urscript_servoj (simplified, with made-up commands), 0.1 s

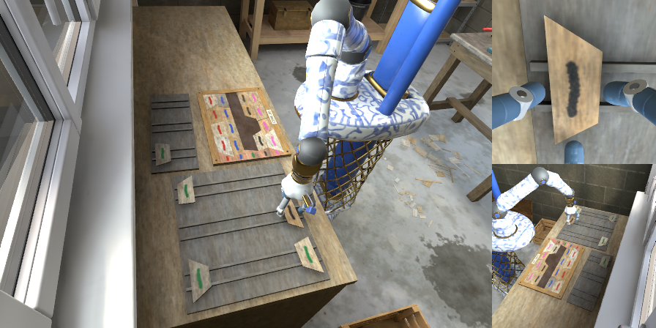R joints -33 53 25 94 -32 40 104, 375 392 24, 0 1 -100, 87 -49 0, 60, tips 0 -36 147, 31 18 146, -37 21 147. Torso joints 576. Base. Camera 703 814 781, -23 -61 -76, -96 25 10
servoj([-0.5841, 0.9269, 0.4367, 1.6401, -0.5573, 0.6943, 1.8103])
rq_move(147)
set_thumb([0.000, -0.036, 0.147])
set_index([0.031, 0.018, 0.146])
set_middle([-0.037, 0.021, 0.147])
set_torso([0.576])
set_base([0.000, 0.000, 0.0000])

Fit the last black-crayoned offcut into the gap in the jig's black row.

servoj([-0.5899, 0.9419, 0.4286, 1.6355, -0.5613, 0.6828, 1.8136])
set_index([0.032, 0.018, 0.146])
set_base([0.000, 0.000, 0.0002])
